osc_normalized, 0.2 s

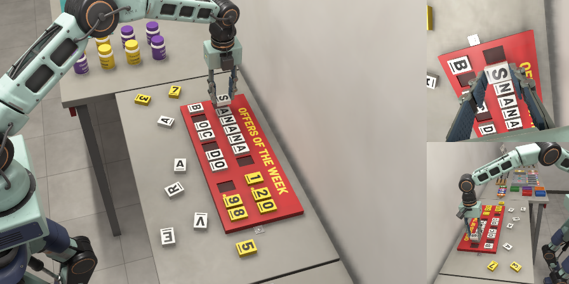R 662 179 83, 1 0 -100, 99 -13 1, 43. Base. Camera 208 -770 1007, 28 62 -73, 91 -41 0

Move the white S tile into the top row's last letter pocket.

[-0.034, -0.255, 0.020, 0.000, 0.000, 0.000, 0.51, 0.000, 0.000, 0.000]
